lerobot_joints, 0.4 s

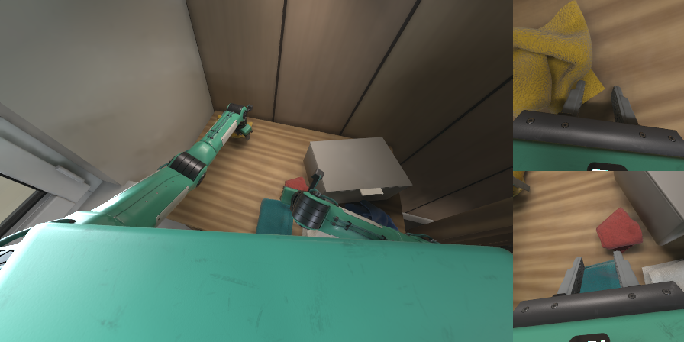R joints 19 34 -63 140 -3 -100 81, 398 -118 955, 61 2 -79, -17 -97 -15, 45. L joints 51 -1 -31 38 24 -69 -24, 796 105 818, 25 -9 -96, -66 -74 -10, 40. Torso joints 754. Base. Head 3 58. Camera 124 3 1530, 53 3 -85, 5 -100 0
{"right_j1.pos": 19.1, "right_j2.pos": 34.4, "right_j3.pos": -63.4, "right_j4.pos": 139.6, "right_j5.pos": -2.5, "right_j6.pos": -100.1, "right_j7.pos": 81.0, "right_grip.pos": 41, "left_j1.pos": 50.8, "left_j2.pos": -0.6, "left_j3.pos": -30.9, "left_j4.pos": 37.6, "left_j5.pos": 23.7, "left_j6.pos": -68.7, "left_j7.pos": -23.7, "left_grip.pos": 37, "t1.pos": 754.3, "forward.pos": 0.0, "left.pos": 0.0, "turn_left.pos": 0.0, "pan.pos": 3.0, "tilt.pos": 58.0}

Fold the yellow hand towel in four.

{"right_j1.pos": 19.1, "right_j2.pos": 34.4, "right_j3.pos": -63.4, "right_j4.pos": 139.6, "right_j5.pos": -2.5, "right_j6.pos": -100.2, "right_j7.pos": 81.0, "right_grip.pos": 41, "left_j1.pos": 51.3, "left_j2.pos": -0.7, "left_j3.pos": -30.8, "left_j4.pos": 36.3, "left_j5.pos": 23.8, "left_j6.pos": -68.2, "left_j7.pos": -24.2, "left_grip.pos": 23, "t1.pos": 754.2, "forward.pos": 0.0, "left.pos": 0.0, "turn_left.pos": 0.0, "pan.pos": 2.8, "tilt.pos": 57.9}
